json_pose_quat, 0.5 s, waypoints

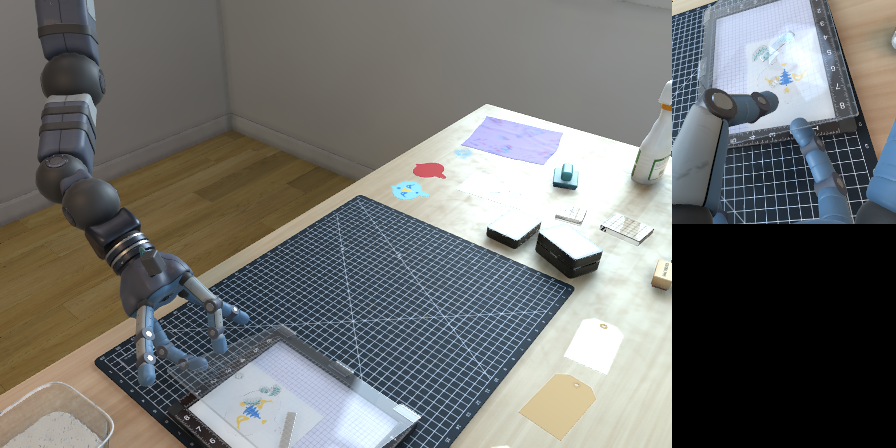R 547 -223 69, 82 2 -57, -49 -50 -72, 21, tips 0 -18 146, 114 0 129, 0 19 147, -114 0 129. Base. Camera 1018 -542 634, -53 64 -56, 77 64 1
{"arm": {"position": [0.547, -0.223, 0.069], "rotation": [0.238, -0.769, 0.439, -0.399], "gripper": 0.021, "thumb": [0.000, -0.018, 0.146], "index": [0.114, 0.000, 0.129], "middle": [0.000, 0.019, 0.147], "ring": [-0.114, 0.000, 0.129]}, "base": [0.000, 0.000, 0.000]}

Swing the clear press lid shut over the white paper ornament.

{"arm": {"position": [0.544, -0.233, 0.043], "rotation": [0.278, -0.673, 0.573, -0.376], "gripper": 0.017, "index": [0.115, 0.000, 0.129], "middle": [0.001, 0.016, 0.146]}}
